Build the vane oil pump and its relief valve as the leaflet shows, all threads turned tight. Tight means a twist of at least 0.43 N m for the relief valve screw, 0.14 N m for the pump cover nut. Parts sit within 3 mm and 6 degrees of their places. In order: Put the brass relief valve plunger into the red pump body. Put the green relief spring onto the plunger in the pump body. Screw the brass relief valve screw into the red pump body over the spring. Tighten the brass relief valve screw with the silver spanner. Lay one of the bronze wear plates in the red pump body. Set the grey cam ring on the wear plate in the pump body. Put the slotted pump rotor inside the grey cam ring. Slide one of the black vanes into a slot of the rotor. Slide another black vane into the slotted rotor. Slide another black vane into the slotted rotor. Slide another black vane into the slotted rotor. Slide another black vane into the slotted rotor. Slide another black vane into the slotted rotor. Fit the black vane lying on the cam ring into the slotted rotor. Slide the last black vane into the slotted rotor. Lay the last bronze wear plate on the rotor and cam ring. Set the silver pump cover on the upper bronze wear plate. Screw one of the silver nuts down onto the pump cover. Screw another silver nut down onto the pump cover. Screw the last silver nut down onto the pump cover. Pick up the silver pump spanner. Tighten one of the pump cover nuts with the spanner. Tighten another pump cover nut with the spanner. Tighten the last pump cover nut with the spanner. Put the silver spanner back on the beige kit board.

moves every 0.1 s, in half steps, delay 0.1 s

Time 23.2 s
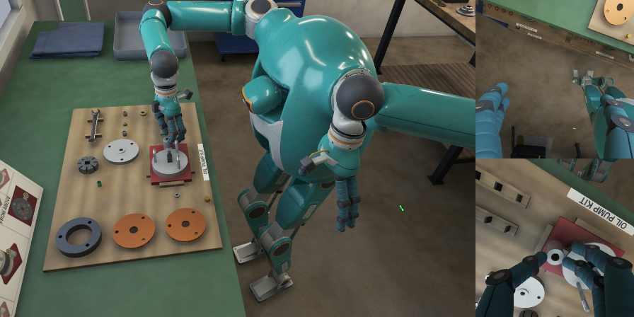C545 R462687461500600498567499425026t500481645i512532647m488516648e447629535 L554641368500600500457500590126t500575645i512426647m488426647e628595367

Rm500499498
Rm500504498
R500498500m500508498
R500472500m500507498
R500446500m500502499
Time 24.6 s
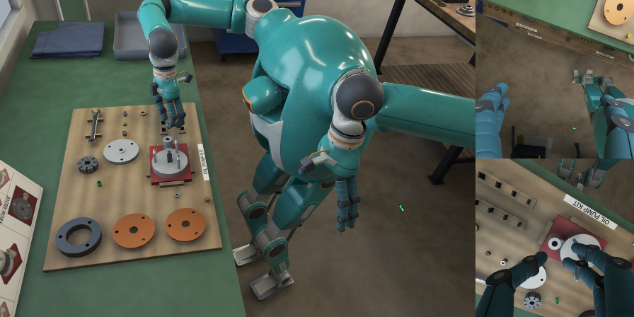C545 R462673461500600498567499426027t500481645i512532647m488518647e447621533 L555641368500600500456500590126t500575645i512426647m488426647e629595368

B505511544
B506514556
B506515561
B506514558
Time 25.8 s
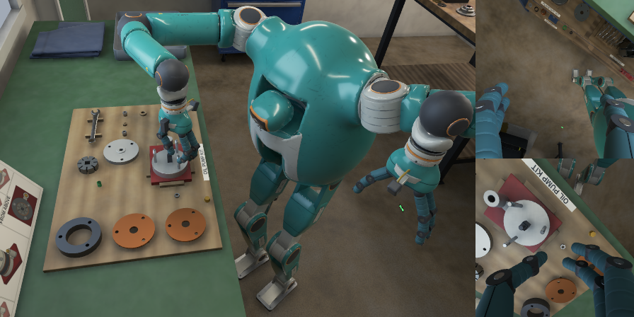C545 R473673426500600498584499445027t500481645i512532647m488518647e439621493 L586641361500600500434500576126t500575645i512426647m488426647e657595379

hold
hold
E498500
E481500
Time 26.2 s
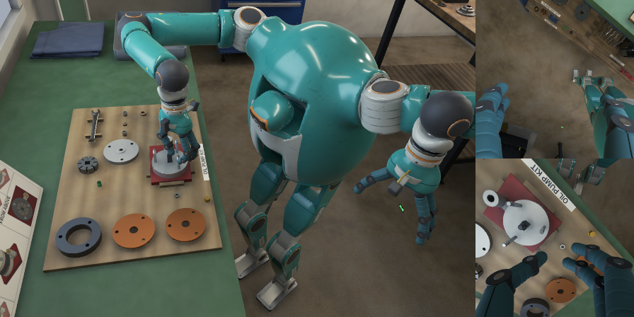C545 R473673426500600498584499445027t500481645i512532647m488518647e439621493 L586641360500600500434500576126t500575645i512426647m488426647e657595379

E452500
E420500
E400500
E400500
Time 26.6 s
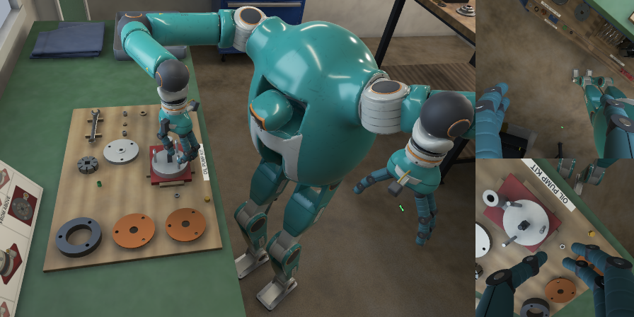C545 R473673426500600498584499445027t500481645i512532647m488518647e439621493 L586641360500600500434500576126t500575645i512426647m488426647e657595379

E420500
hold
hold
hold
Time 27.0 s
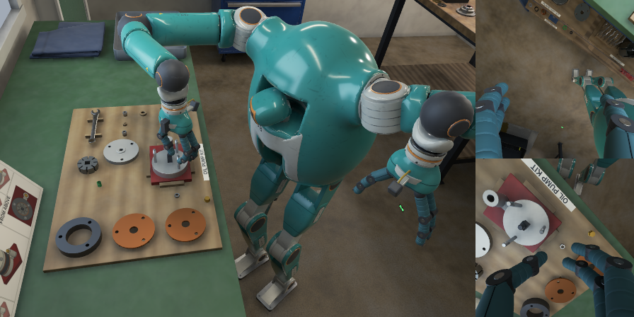C545 R473673426500600498584499445027t500481645i512532647m488518647e439621493 L586641360500600500434500576126t500575645i512426647m488426647e657595379

hold
hold
hold
hold
R458510498500506500500
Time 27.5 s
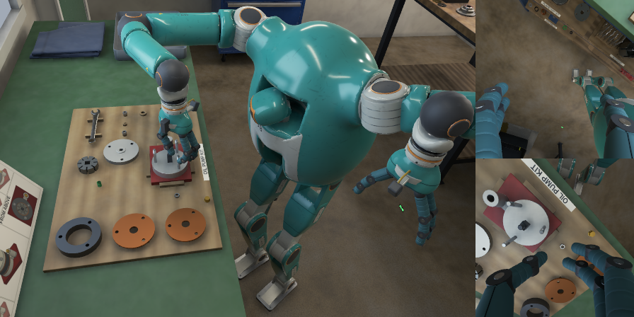C545 R473673426500600498584499445027t500481645i512532647m488518647e439621493 L586641360500600500434500576126t500575645i512426647m488426647e657595379

R414520496500512498500
R394526496500516498500
R394526494498516500500
R400532494500514500500
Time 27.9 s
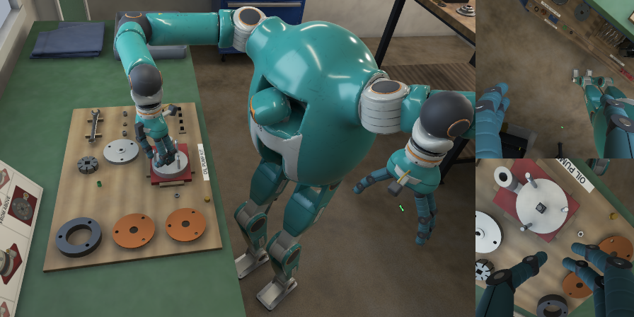C545 R452678425501600498578498437027t500481645i512532647m488518647e438624499 L586641360500600500434500576126t500575645i512426647m488426647e657595379

R402538496500512500500
R402542496500514500500
R402542496498514500500
R404542494498514500500
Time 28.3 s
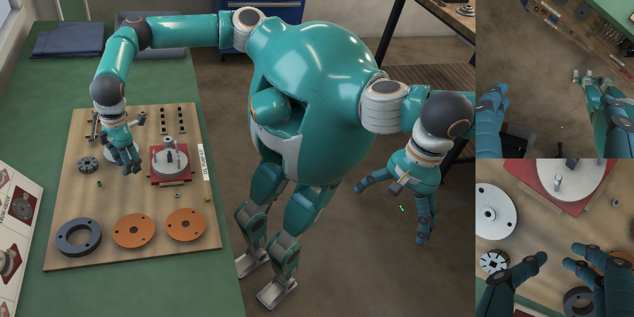C545 R431686424502600498571497430027t500481645i512532647m488518647e438628499 L586641360500600500434500576126t500575645i512426647m488426647e657595379

R410540496500514500500
R446524496500508502500
R480508498
hold
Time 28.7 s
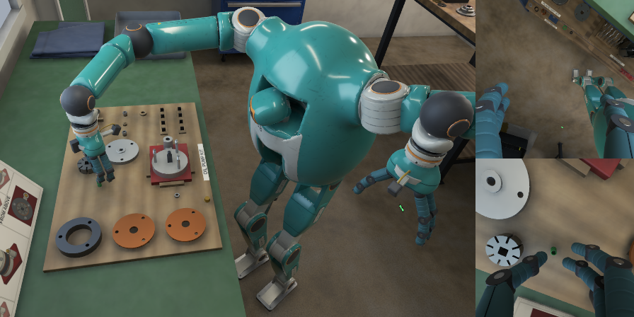C545 R419692423502600498566497425027t500481645i512532647m488518647e438631496 L586641360500600500434500576126t500575645i512426647m488426647e657595379

hold
hold
hold
R500518500e500502500
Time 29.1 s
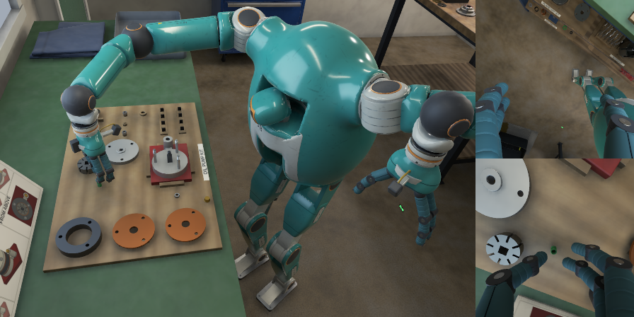C545 R419691423501600498567497425027t500481645i512532647m488518647e438631496 L586641360500600500434500575126t500575645i512426647m488426647e657595379

R498536500500500502500e502508498
R498538500e502514496
R500530498
R500518500
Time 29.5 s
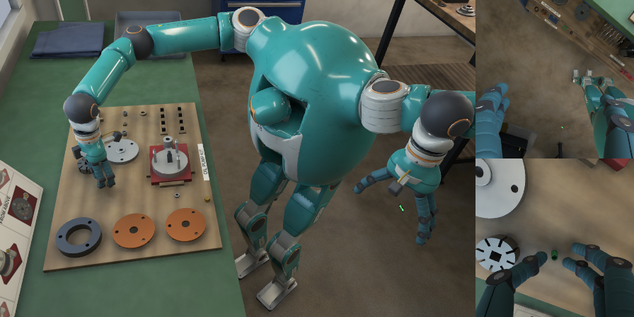C545 R419699423501600498567498425027t500481645i512532647m488518647e439634496 L586641360500600500434500575126t500575645i512426647m488426647e657595379

hold
hold
R500500500
Rt500508500m500491500
hold
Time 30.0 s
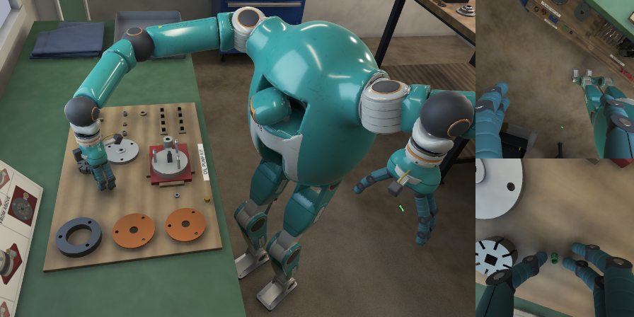C545 R419699423500600498567498425025t500482645i512532647m488517647e439634496 L586641360500600500434500576126t500575645i512426647m488426647e657595379

hold
hold
Rt500503501
Rt500504500m500496499
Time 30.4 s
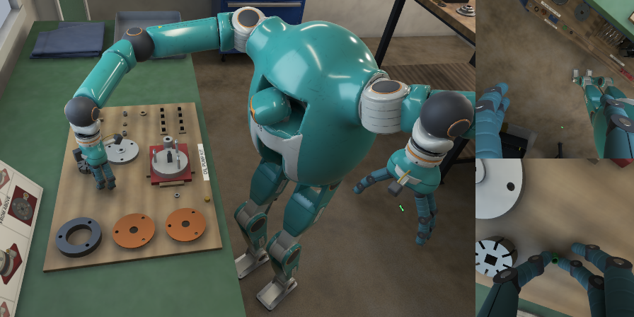C545 R419699423500600498567498425016t500488646i512532647m488511647e439634496 L586641360500600500434500576126t500575645i512426647m488426647e657595379

Rt500505500m500495499
Rt500505499m500494498
Rt500505498m500493497
Rm500491496
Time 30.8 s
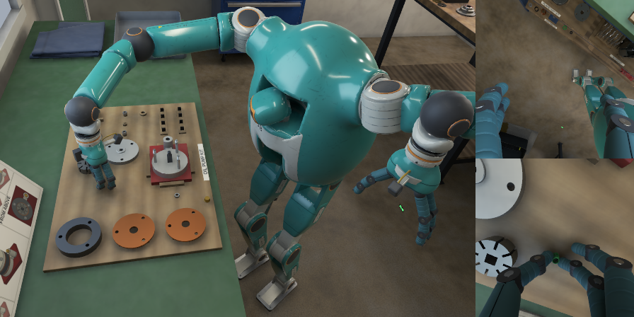C545 R419699423500600498567498425014t500490646i512532647m488511647e439634496 L586641360500600500434500575126t500575645i512426647m488426647e657595379

hold
hold
R508468506
R518438516
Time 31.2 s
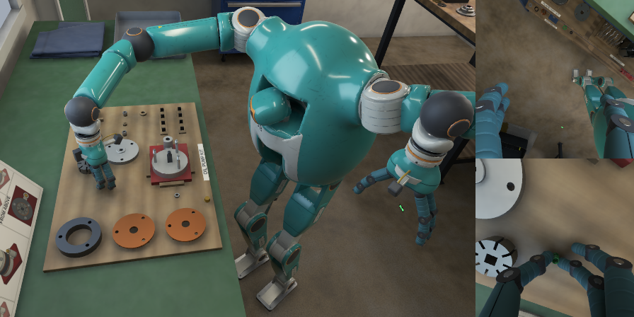C545 R419697424501600498567498425014t500490646i512532647m488510647e439633496 L586641360500600500434500576126t500575645i512426647m488426647e657595379

R540430534
R560444554
R570448562
R572448562
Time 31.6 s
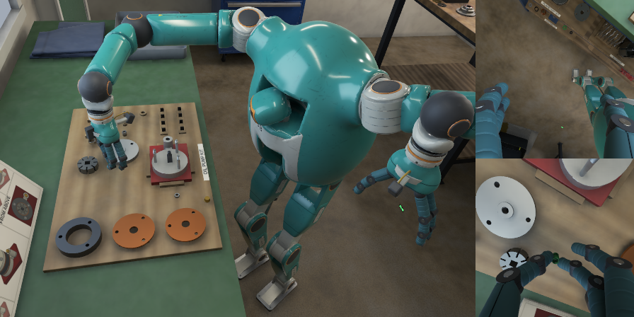C545 R430684433500600497567498425014t500490646i512532647m488510647e437626509 L586641360500600500434500576126t500575645i512426647m488426647e657595379

R574454564e500464564
R576466566
R580480570
R580492570
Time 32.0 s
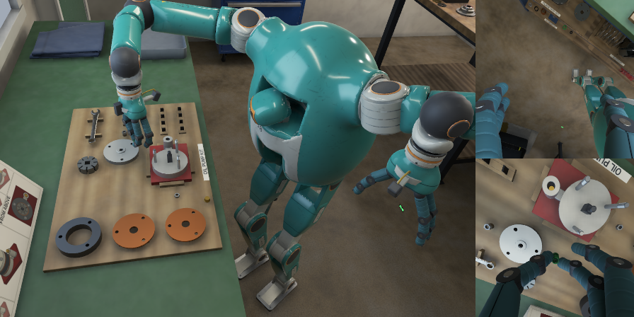C545 R447676447500600497567498425014t500490646i512532647m488510647e437620523 L586641360500600500434500576126t500575645i512426647m488426647e657595379

R578502568
R572506564
R552516546
R530528524
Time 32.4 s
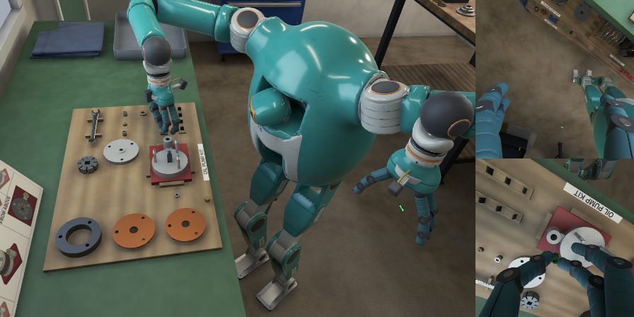C545 R461677460500600497567498425014t500490646i512532647m488510647e440618533 L586641360500600500434500576126t500575645i512426647m488426647e657595379

R510536508
R502538500
R500524500
R500508500
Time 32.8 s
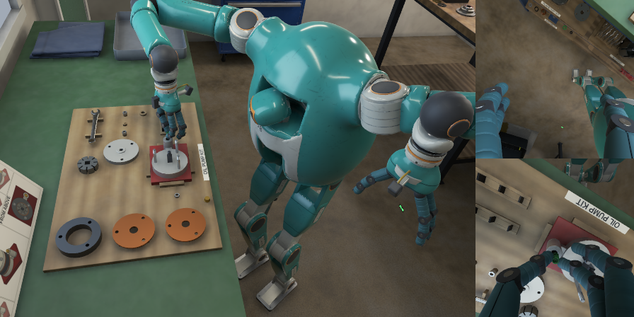C545 R463684461501600498567498425014t500490646i512532647m488510647e440621533 L586641360500600500434500576126t500575645i512426647m488426647e657595379

hold
hold
R498504500
R496510500
R496510500
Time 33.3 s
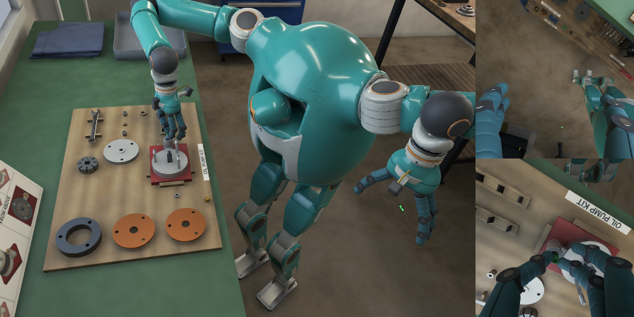C545 R462685461501600498567498425014t500490646i512532647m488510647e440622534 L586641360500600500434500576126t500575645i512426647m488426647e657595379

R498508500
hold
hold
Rt500499500m500499500
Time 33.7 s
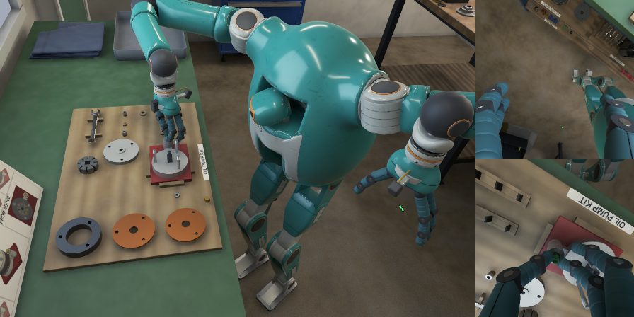C545 R462686461501600498567498425014t500490646i512532647m488510647e440622534 L586641360500600500434500576126t500575645i512426647m488426647e657595379

Rt500499499
Rt500499498m500497499
Rt500489499m500504500
Rt500488498m500509499
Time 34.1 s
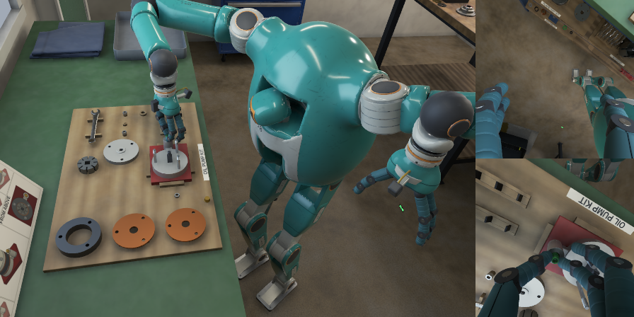C545 R462686461501600498567498425016t500488645i512532647m488511647e440622534 L586641360500600500434500576126t500575645i512426647m488426647e657595379

Rt500485499m500511499
Rt500495501m500506500
Rt500502501m500501500
Rt500506501
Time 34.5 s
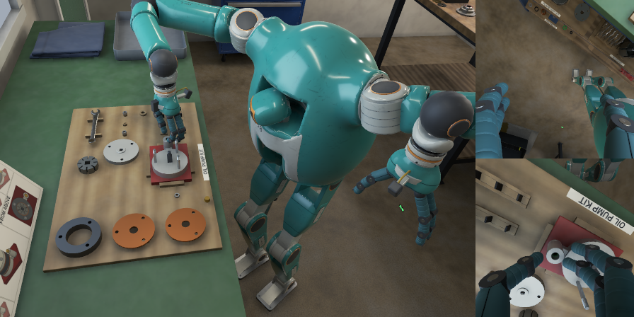C545 R462686461501600498567498425034t500474645i512532647m488520646e440622534 L586641360500600500434500576126t500575645i512426647m488426647e657595379

Rm500498500
Rt500503500
hold
hold
R500482500
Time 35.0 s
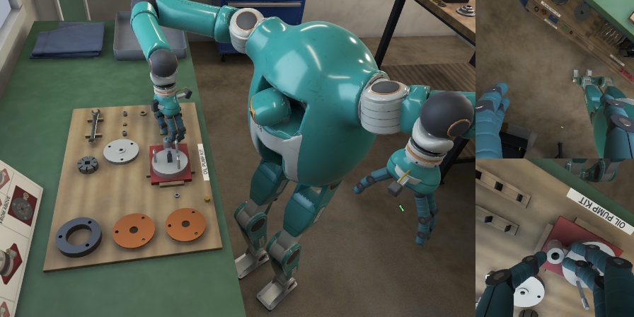C545 R462686461501600498567498425027t500481645i512532647m488518647e440622534 L586641360500600500434500576126t500575645i512426647m488426647e657595379

R500462500
R500452500
R500456500e504472502
R500472500
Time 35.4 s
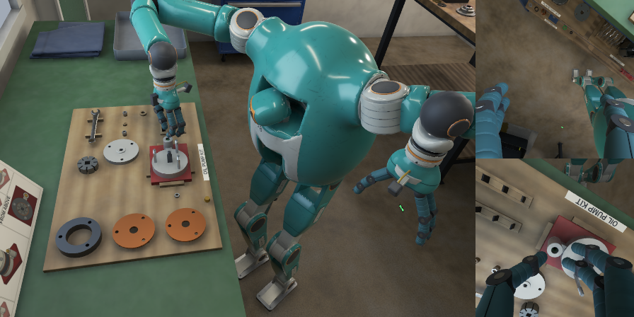C545 R462679461501600498567498425027t500481645i512532647m488518647e440617534 L586641360500600500434500576126t500575645i512426647m488426647e657595379

hold
hold
hold
Rt500492500i500494499m500508500
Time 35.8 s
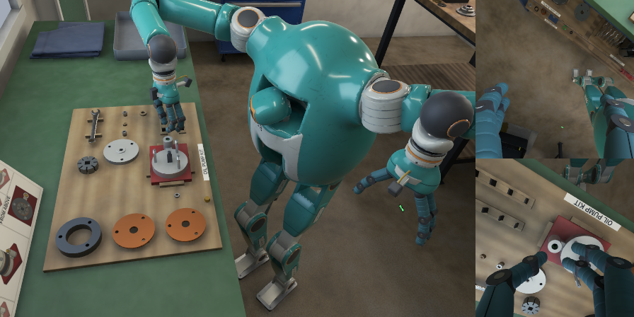C545 R462676461501600498567498425027t500481645i512532647m488518647e440617534 L586641360500600500434500576126t500575645i512426647m488426647e657595379

Rt500484500i500503499m500515500
Rt500479501i500512500m500519501
Rt500475500i500521500m500525500
Rt500473500i500527500m500526501
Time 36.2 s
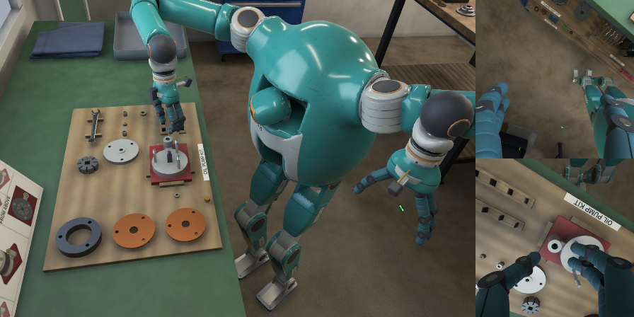C545 R462676461501600498567498425053t500464646i512536647m488532647e440617534 L586641360500600500434500576126t500575645i512426647m488426647e657595379

Rt500471499i500526499m500530499
Rt500473500i500523501m500526500
Ri500514500
Rt500493500
